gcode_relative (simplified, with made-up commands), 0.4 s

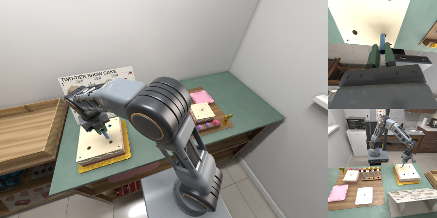R 400 309 193, 0 -1 -100, 29 -96 1, 15. Base. Camera 14 141 682, 63 -21 -75, -32 -95 0

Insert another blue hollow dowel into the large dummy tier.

G91 G1 X-8.5 Y41.9 Z1.0 A0.2 B0.0 C2.3 S9.9
